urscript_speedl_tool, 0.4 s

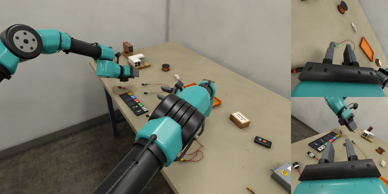R 58 507 721, -84 -1 54, 47 -50 73, 34. L -81 515 924, 70 47 54, 72 -49 -50, 29. Camera 600, -2 59 81, 100 4 0

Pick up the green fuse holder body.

speedl(in_tool([0.000, 0.000, 0.000, 0.00, 0.00, 0.00]), a=5) # right
rq_move(164) # right
speedl(in_tool([-0.008, 0.002, 0.037, -0.50, -0.14, 0.65]), a=5) # left
rq_move(177) # left
